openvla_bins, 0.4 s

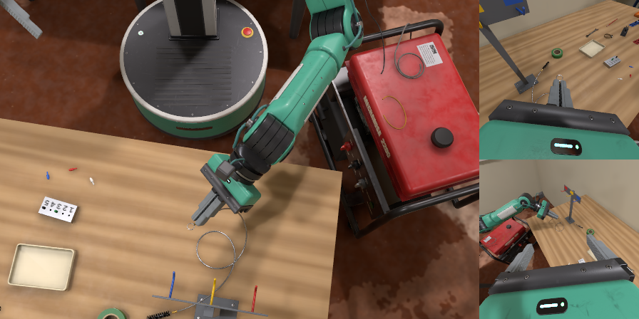R -358 -159 716, 65 67 37, -56 74 -36, 110. L -75 112 903, -61 71 34, -60 -70 39, 3. Camera 1066, 0 -31 -95

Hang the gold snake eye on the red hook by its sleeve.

128 128 128 128 128 128 255 167 127 90 85 66 69 0
